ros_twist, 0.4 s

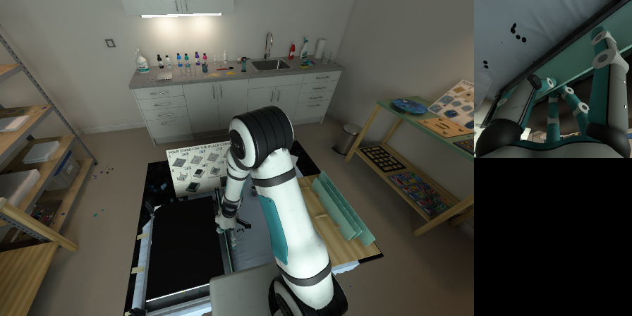R 412 139 116, 2 16 -99, 2 99 16, 1, tips 0 -5 144, 89 -29 145, 5 8 147, -6 9 148, -89 -29 145. Base. Camera 22 169 961, 70 -16 -70, -23 -97 0

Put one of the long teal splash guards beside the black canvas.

twist: {linear: {x: 0.000, y: 0.000, z: 0.000}, angular: {x: 0.00, y: 0.00, z: 0.00}}
gripper: {position: 0.004}
thumb: {thumb_x: 0.000, thumb_y: -0.058, thumb_z: 0.044}
index: {index_x: 0.000, index_y: 0.000, index_z: 0.000}
middle: {middle_x: 0.044, middle_y: 0.061, middle_z: 0.052}
ring: {ring_x: -0.037, ring_y: 0.042, ring_z: 0.030}
little: {little_x: 0.000, little_y: 0.000, little_z: 0.000}
cmd_vel: {linear: {x: 0.000, y: 0.000}, angular: {z: 0.000}}
